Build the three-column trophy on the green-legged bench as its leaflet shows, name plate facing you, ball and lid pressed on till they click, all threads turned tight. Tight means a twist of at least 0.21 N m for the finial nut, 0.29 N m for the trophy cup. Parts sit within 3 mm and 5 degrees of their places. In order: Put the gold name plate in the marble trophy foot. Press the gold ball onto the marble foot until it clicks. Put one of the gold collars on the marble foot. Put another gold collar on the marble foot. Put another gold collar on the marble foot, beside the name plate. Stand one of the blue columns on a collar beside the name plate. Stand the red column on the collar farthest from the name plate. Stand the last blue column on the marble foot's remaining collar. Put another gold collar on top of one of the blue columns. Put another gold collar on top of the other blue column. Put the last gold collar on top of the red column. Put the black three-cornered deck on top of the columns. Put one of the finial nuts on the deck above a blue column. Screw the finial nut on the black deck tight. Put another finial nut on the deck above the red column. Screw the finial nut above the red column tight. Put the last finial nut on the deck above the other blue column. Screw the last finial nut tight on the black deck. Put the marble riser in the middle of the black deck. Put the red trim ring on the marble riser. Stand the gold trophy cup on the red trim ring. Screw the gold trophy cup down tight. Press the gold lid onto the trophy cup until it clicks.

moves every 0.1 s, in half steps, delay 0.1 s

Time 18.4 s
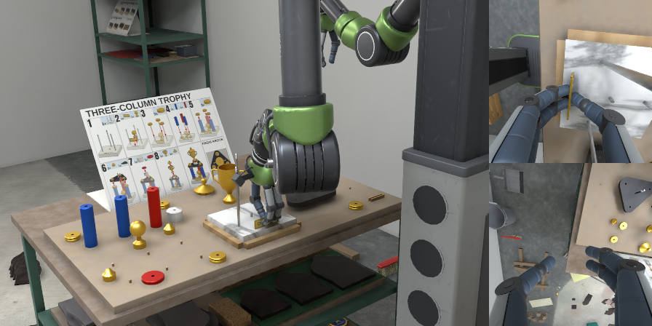C519 R556577697500600500435500424045t500469645i512530646m488530646e579556611 L505648569506600495443508582000t500507645i512493646m488493646e519581471

Lt500501500i500498500m500498500
Lt500502500i500497500m500497500
Lt500503500i500496500m500497500
Lt500510500i500492500m500492500
Lt500517500i500484500m500484500
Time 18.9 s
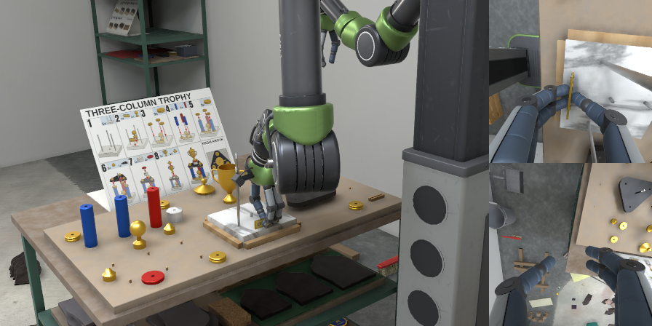C519 R556577697500600500435500424045t500469645i512530646m488530646e579556611 L505648569506600495443508582004t500510645i512489646m488489646e519581471

Lt500519500i500482500m500482500
Lt500513500
hold
hold
hold
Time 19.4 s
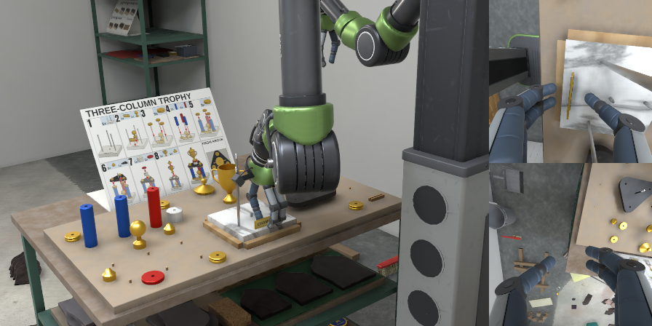C519 R556577697500600500435500424045t500469645i512530646m488530646e579556611 L505648569506600495443508582043t500531645i512470646m488471647e519581471

R495506494500494500500 L500484497
R483520487500488500500 L500462497
R466542477500476500500 L493428497500490500500
R452562468500466500500 L486396498500478500500
R440578462500458500500 L475372503500466500500
